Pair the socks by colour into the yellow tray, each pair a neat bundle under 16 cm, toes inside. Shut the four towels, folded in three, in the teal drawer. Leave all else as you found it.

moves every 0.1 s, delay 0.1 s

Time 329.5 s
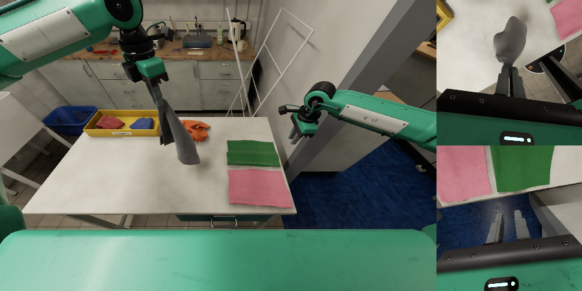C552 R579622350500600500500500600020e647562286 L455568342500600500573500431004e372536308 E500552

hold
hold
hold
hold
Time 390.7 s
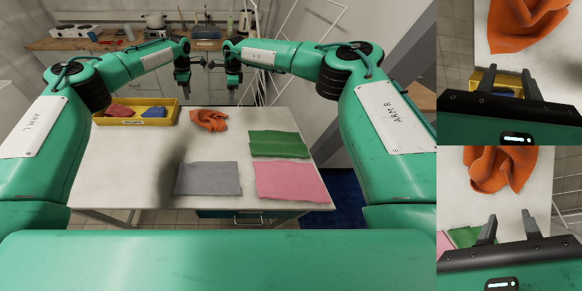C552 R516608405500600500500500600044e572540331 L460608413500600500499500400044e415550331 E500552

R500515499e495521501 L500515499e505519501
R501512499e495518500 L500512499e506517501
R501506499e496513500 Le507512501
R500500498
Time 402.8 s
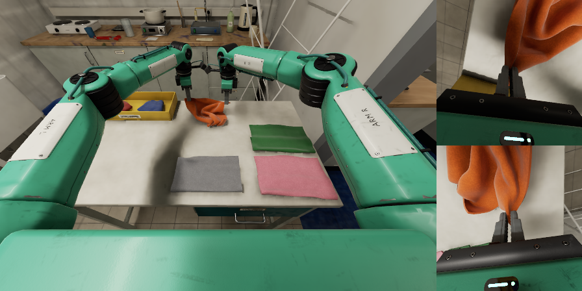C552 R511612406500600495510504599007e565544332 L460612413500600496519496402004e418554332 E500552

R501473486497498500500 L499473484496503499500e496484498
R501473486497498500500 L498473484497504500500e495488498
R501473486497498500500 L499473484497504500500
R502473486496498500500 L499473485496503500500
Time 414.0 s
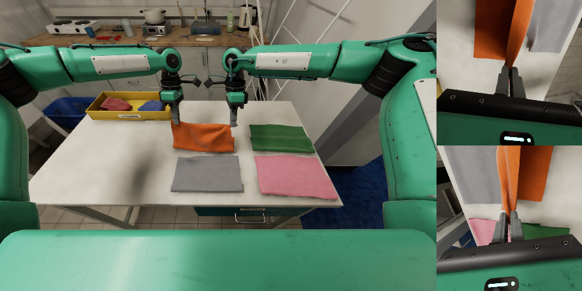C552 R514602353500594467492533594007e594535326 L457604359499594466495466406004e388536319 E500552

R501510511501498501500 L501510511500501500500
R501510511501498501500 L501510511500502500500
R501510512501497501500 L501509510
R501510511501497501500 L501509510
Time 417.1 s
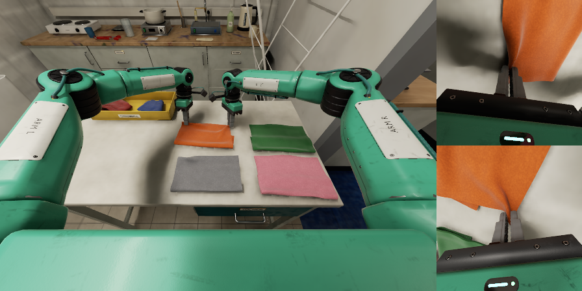C552 R515630382500598479456519588006e582553331 L458630384496594466490466407004e408553330 E500552

hold
R503500500
R505501502 L500500499
R506502503
R506501503 L500500500
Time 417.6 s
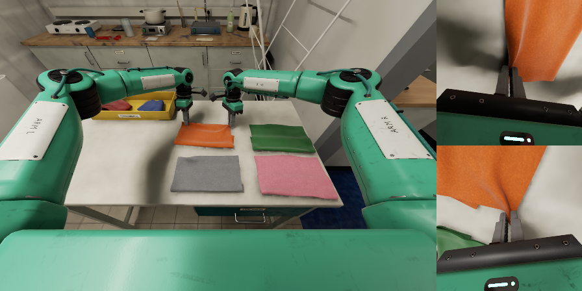C552 R517630383500598479456519588006e583553331 L458630385496594466490466407004e409553330 E500552

R504500501
hold
hold
hold
R501500499
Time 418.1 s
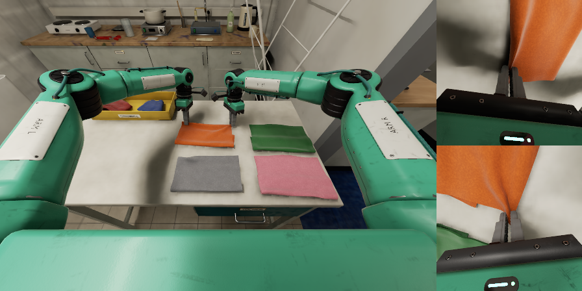C552 R518631383500598479456518588006e583554331 L458630385497594466490466407004e409553330 E500552

hold
R501501499 L500500498
hold
hold
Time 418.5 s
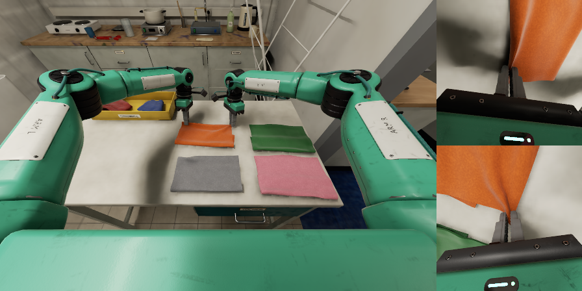C552 R518631383500598479456518588006e583554331 L458630385497594466490466407004e409553330 E500552

hold
R500499499500500500530 L500500500500500500532
L500500503
L501500504
L502499504
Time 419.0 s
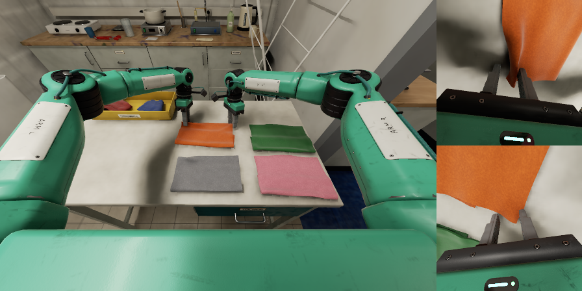C552 R518631383500598479456518588036e583554331 L458630386497594466491466407036e410554331 E500552

L501500503
L501501501
hold
R500501499
hold
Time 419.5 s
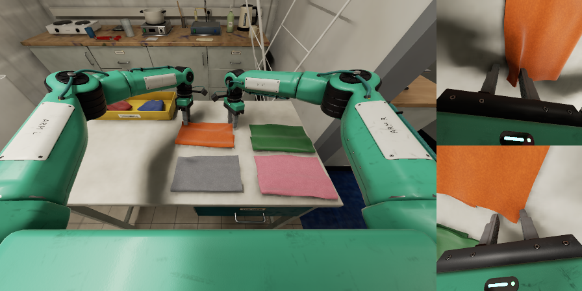C552 R518631384500598479456518588036e583554332 L459630387496594466490465407035e411554331 E500552

hold
R501496499 L500496500
R501491498 L500491500
R502484497 L500484500
R503479493 L499480498501500500500
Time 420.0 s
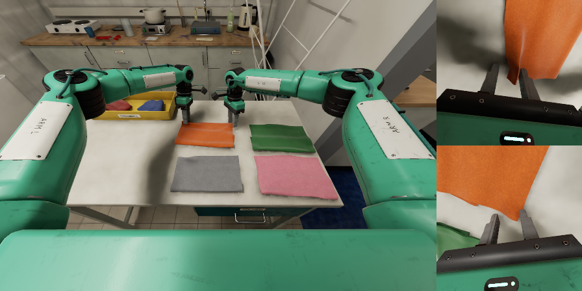C552 R518628383500598479456518588036e584552331 L458627387497594466490466407036e411552330 E500552

R505479485502503500500 L498480495503500500500
R507481477505506500500 L496482493504499500500
R509481468507508499500 L493483491506498500500e482486493
R510483461507509499500 L491485488507498499500e478484491
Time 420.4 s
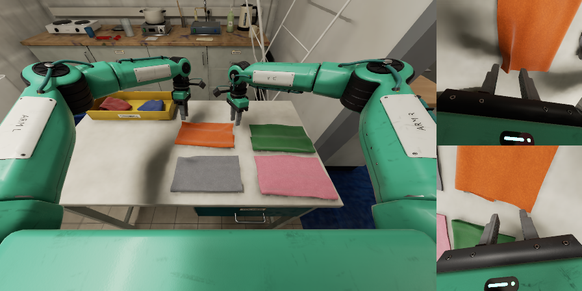C552 R521619373499599486463513592036e595544327 L457619385497596472492472404036e403546328 E500552

R510484458507509500500 L490486486507498499500
R511484458507509500500 L491487486507498500500
R511483458507510500500e526482483 L491486487507498500500
R511483458508510500500e524481482 L491486488507498499500
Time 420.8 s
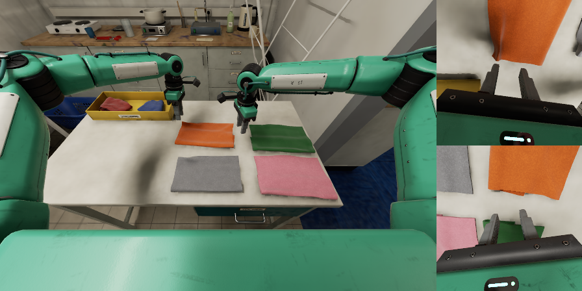C552 R526612355498600498478502597036e609536319 L452613380498599483495483402036e392540322 E500552

R511484457508509500500e522484482 L490486487507498499500
R511484457507509500500e519486483 L490486487507498500500
R511483458507510500500e517485483 L491486487507498500500
R511484460507509500500 L492487487507498499500
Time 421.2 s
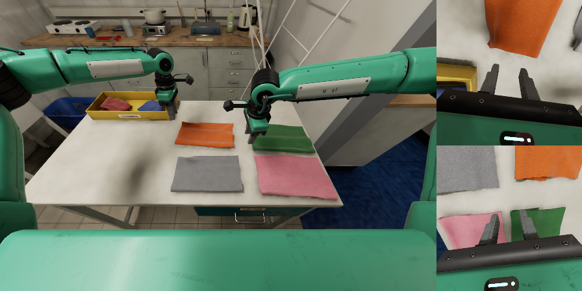C552 R530605337499599511492489599036e619528311 L448607374500600494498494400036e382535315 E500552

R509487466506507500500 L492489489505498500500
R506490476504506499500 L494492492504499500500
R503495488
R501499496500501500500 L499498499
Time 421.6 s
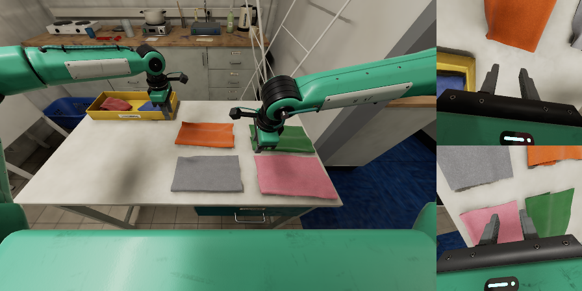C552 R533601326501598518500482598036e622525307 L446604372500600501499501400036e377534312 E500552

hold
hold
hold
B494496500
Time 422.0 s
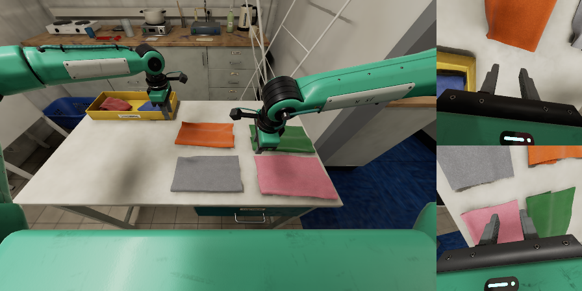C552 R533601326500598517501483598036e623525306 L446604371500600501499501400036e377533311 E500552

B484489500
B473482500
B464476500
B456471500
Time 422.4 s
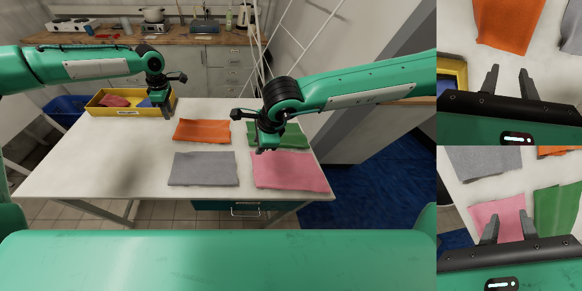C552 R534601325501599517501483599036e623524305 L446604370500600500499500400036e377533310 E500552

R501499499 B452468500
B450467500
B451467499
B454469499
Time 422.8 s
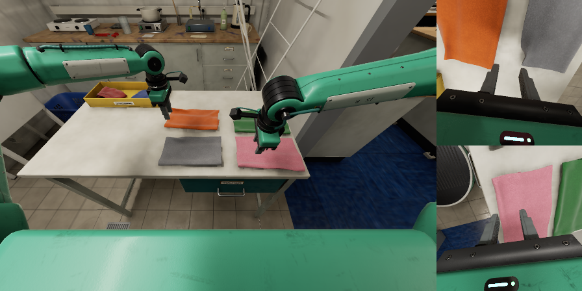C552 R533601326501598517501483598036e623525307 L446604371500600501499501400036e377533311 E500552

B460473500
B469479500
B479486500
B489493500
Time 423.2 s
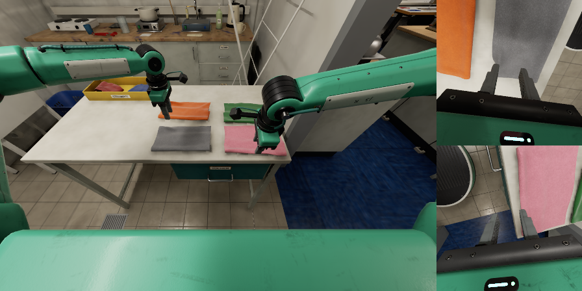C552 R533601327500598517501483598036e622525308 L446604372500600501499501400036e376534313 E500552

hold
hold
hold
hold
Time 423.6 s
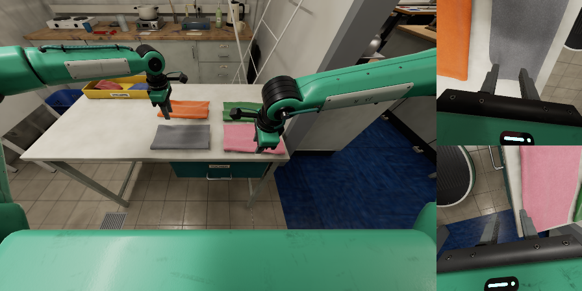C552 R533601326501599517501483599036e623525306 L446604371500600500499500400036e377533311 E500552

hold
hold
hold
hold
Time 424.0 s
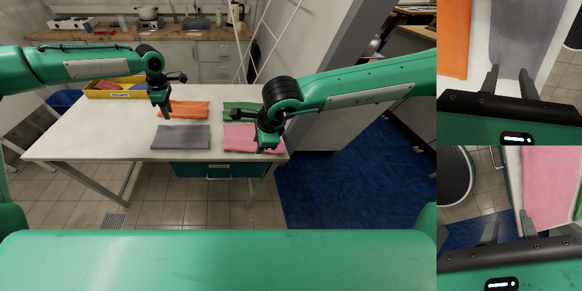C552 R533601326500598517501483598036e623525307 L446604371500600501499501400036e377533311 E500552

B496500500
B485500500
B472500500
B461500501
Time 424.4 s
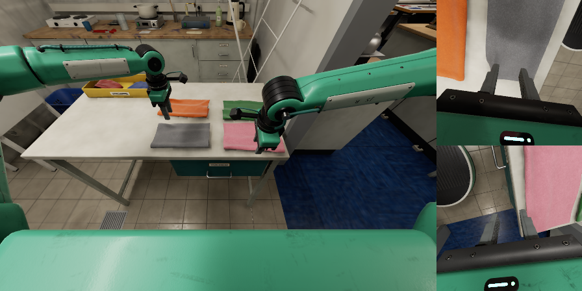C552 R533601325501599517501483599036e623524304 L446604370500600500499500400036e377533309 E500552

B451499501
B444499501
B440499501
B440500501
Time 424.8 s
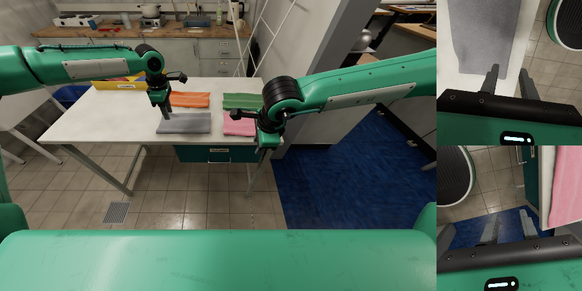C552 R533601326501598517501483598036e623525306 L446604371500600501499501400036e377533311 E500552

B442500501
B447499501
B455499501
B465500501
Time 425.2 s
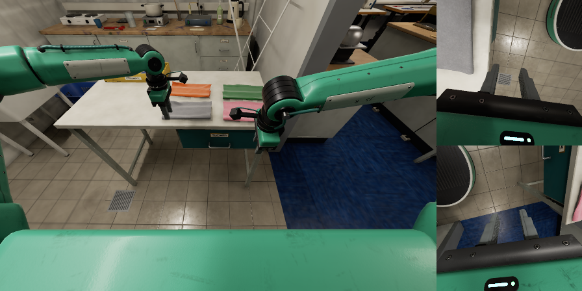C552 R533601326501598517501483598036e623525308 L446604372500600501499501400036e377534312 E500552

B477500500
B490500500
L500500501
hold
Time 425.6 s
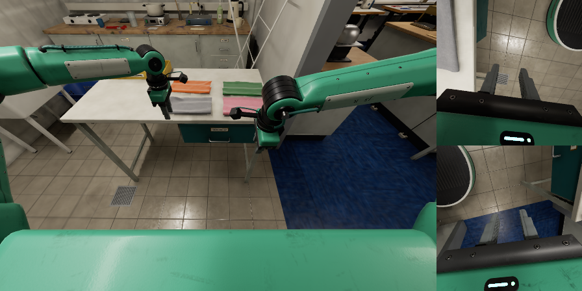C552 R533601327501598517501483598036e623525307 L446604372500600501499501400036e377534312 E500552

hold
hold
hold
hold
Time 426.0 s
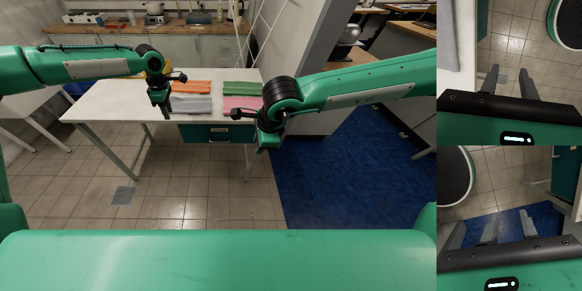C552 R533601326501598517501483598036e623525307 L446604371500600501499501400036e377533311 E500552

hold
hold
hold
R497506505502500500496
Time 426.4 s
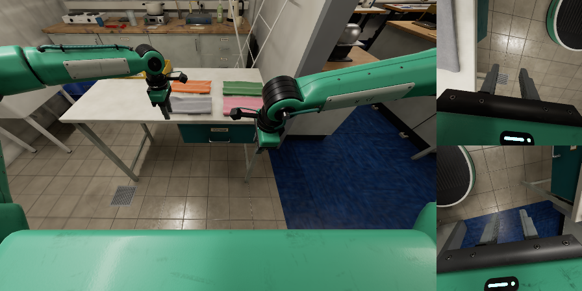C552 R533601326501599517501483599036e623525306 L446604371500600500499500400036e377533311 E500552

R493514512505500500500
R488523520508500500500
R485529525509500500500
R484531527510500500500
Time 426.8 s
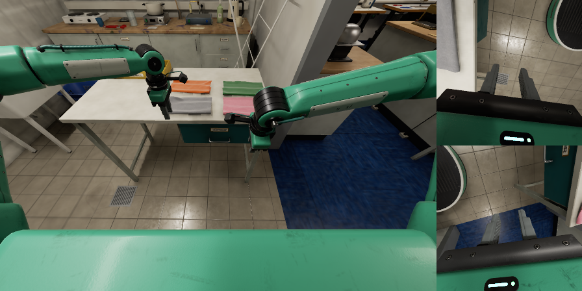C552 R529611335501596527501473596032e616530313 L446604371500600501499501400036e377533311 E500552

R485530527511500501500e480517518
R485531528511500501500
R485531528511500500500
R484531527511499500500
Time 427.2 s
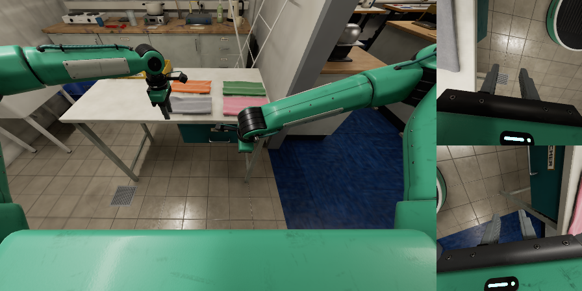C552 R522625347501591542501458591032e606538321 L446604371500600501499501400036e377533311 E500552

R484530527511499501500
R485530527510500501500e477524513
R485530527510500500500
R485530528511500500500
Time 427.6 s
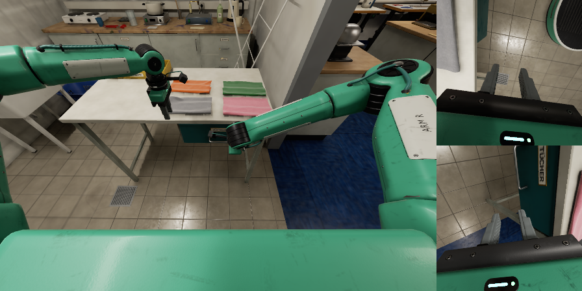C552 R515639360501584555500445584032e596549327 L446604371500600501499501400036e377533311 E500552

R485530527511500501500
R485530527511500501500
R485530527511500500500
R484530527511500500500e472528505
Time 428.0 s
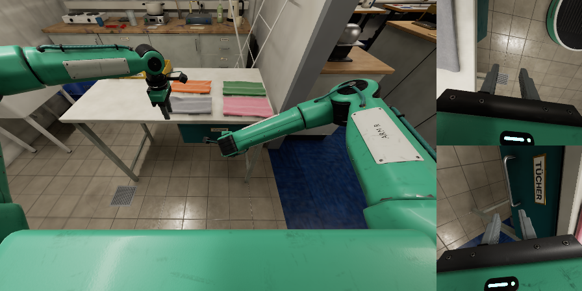C552 R508654372501574568500432574032e586563331 L446604371500600501499501400036e377533311 E500552

R485529526510500501500e473527503
R488523521508500500500e481527500
R492515514506500500500e487520499
R497507507e492509500
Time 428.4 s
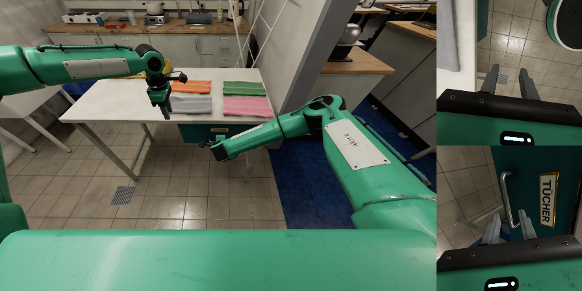C552 R503664382501565576500424565032e577573331 L446604371500600501499501400036e377533311 E500552

R500501502
R501499500501499500500
hold
hold
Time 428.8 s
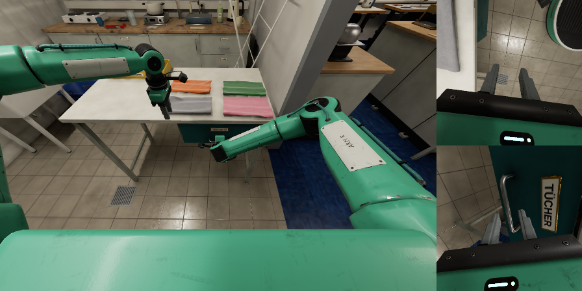C552 R503665383500564577500423564032e576573331 L446603371500600501499501400036e377533311 E500552

hold
R500500501
R500502502
R501503503
R501503503
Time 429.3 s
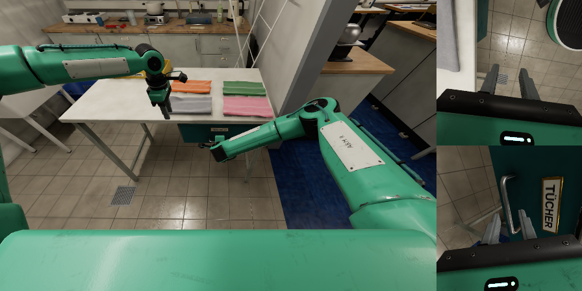C552 R503666384500564577500423564032e576574331 L446604371500600501499501400036e377533311 E500552

R501502503
R501502503
R501503503
R501503503
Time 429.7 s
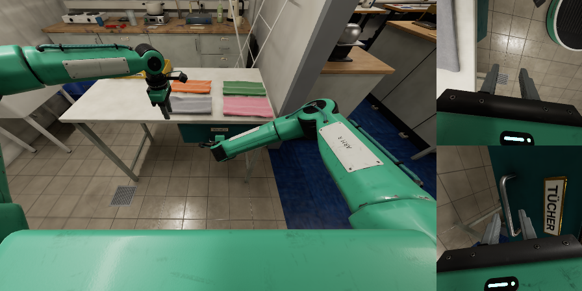C552 R503667385500564577500423564032e575575331 L446604371500600501499501400036e377533311 E500552

R501503504
R500503504
R500502503
R500502503
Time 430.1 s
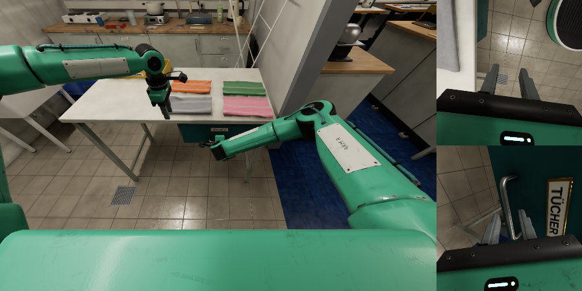C552 R503669387500564577500423564032e575576331 L446604371500600501499501400036e377533311 E500552

R501502503
R501502503
R501502503
hold
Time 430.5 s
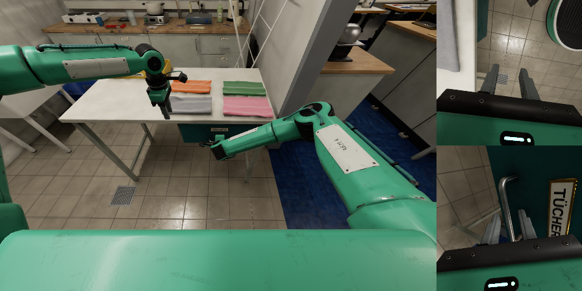C552 R503670389500564577500423564032e574577331 L446604371500600501499501400036e377533311 E500552

R500500499
hold
hold
R501499499500500500468
hold
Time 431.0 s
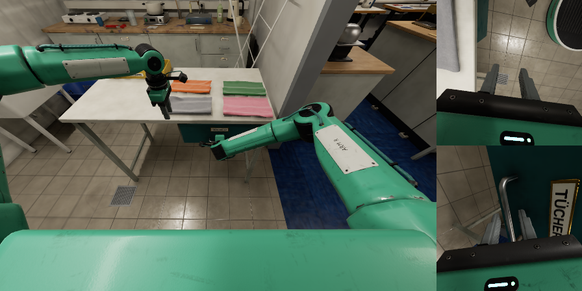C552 R503671389500564577500423564031e574578331 L446604371500600501499501400036e377533311 E500552

hold
hold
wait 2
R500498498
R500498494
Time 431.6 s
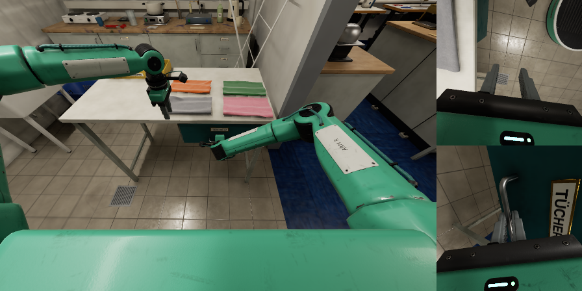C552 R503671389500564577500423564010e574578331 L446604371500600501499501400036e377533311 E500552

R500498487
R500499479
R500499474
R500499473
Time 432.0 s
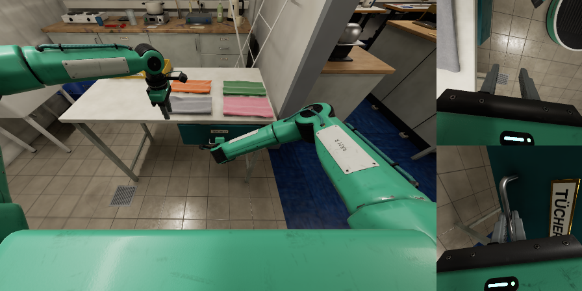C552 R503671382500564577500423564010e575578330 L446603371500600500499500400036e377533310 E500552

R501499474
R501499474
R501499474
R501499474
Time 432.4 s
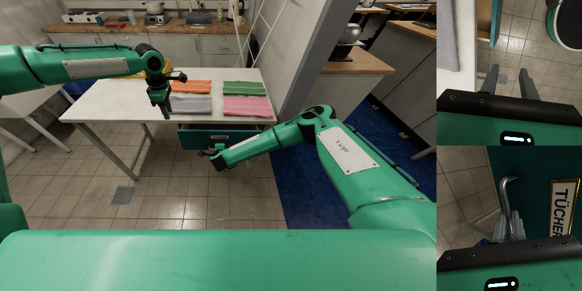C552 R502671372500564577500423564010e577580330 L446604371500600500499500400036e377533311 E500552

R501499474
R501499474
R501499474
R501499474
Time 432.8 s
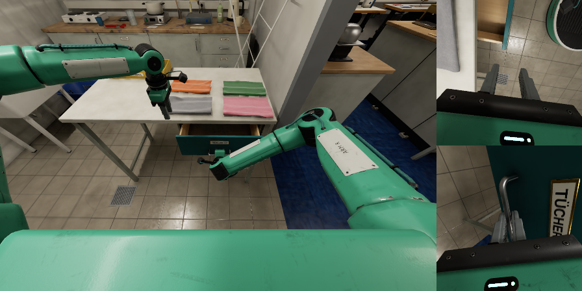C552 R502671362500564577500423564010e578582329 L446604371500600500499500400036e377533311 E500552

R501499473
R501499473
R501499474
R501500474
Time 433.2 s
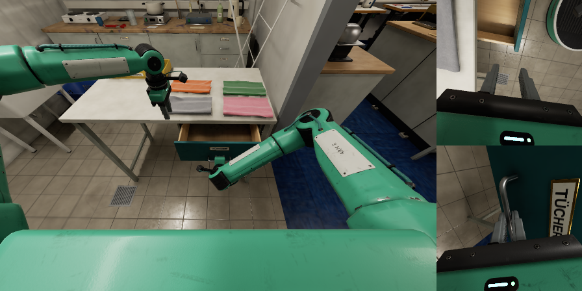C552 R502671352500564577500423564010e575582329 L446604371500600500499500400036e377533311 E500552

R501500474
R501500473
R501500473
R501500473
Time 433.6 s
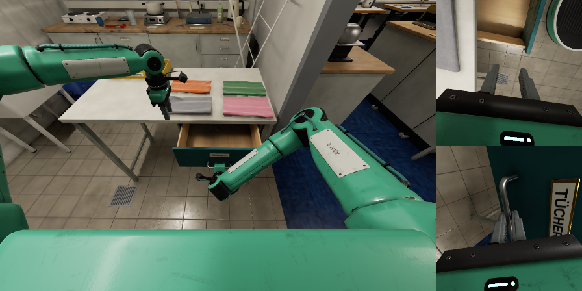C552 R502671343500564577500423564010e572582330 L446604371500600500499500400036e377533311 E500552

R501500473499500500500
R502500473
R502500475
R502500479
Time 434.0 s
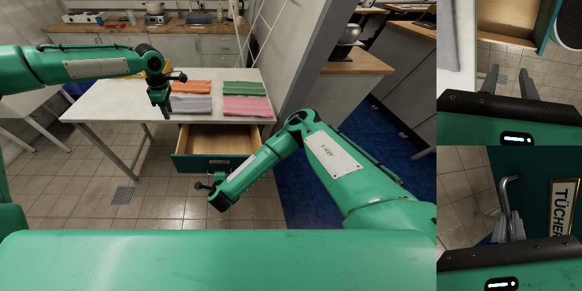C552 R502670333500564577500423564010e568584330 L446604371500600500499500400036e377533311 E500552

R502500484
hold
hold
R502500496e493492502
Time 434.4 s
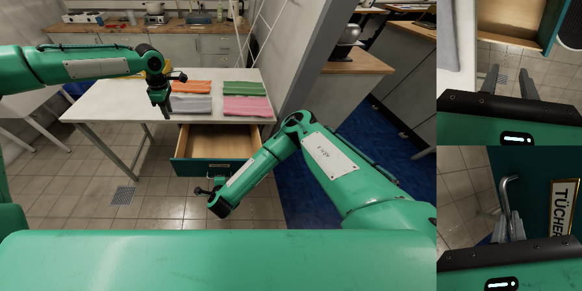C552 R502670330500564577500423564010e566584330 L446604371500600501499501400036e377533311 E500552

R502500494
R502500492
R502500490
R502500490
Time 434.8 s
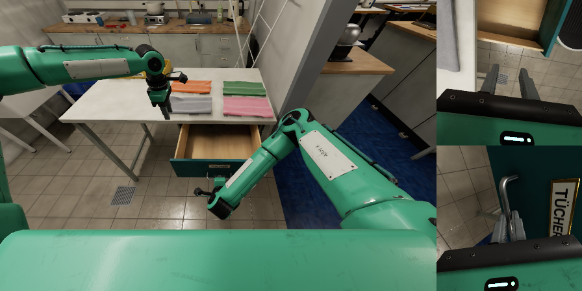C552 R502671328500564577500423564010e564583330 L446604371500600500499500400036e377533311 E500552

R502500490
R502500490
R502500490
R502500490
